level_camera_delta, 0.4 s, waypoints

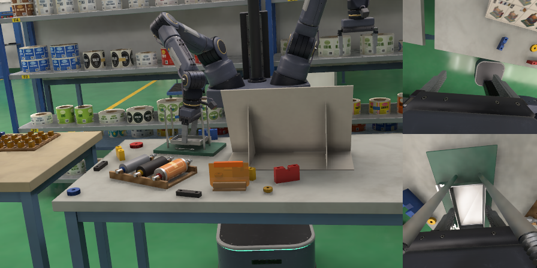R -86 509 1878, -16 98 7, -39 0 -92, 72. L 567 240 1924, 0 100 0, -100 0 9, 110. Base. Camera 565, -2 26 97, 100 8 0

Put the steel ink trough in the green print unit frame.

R501501500500500500490 L500500500 B500500500
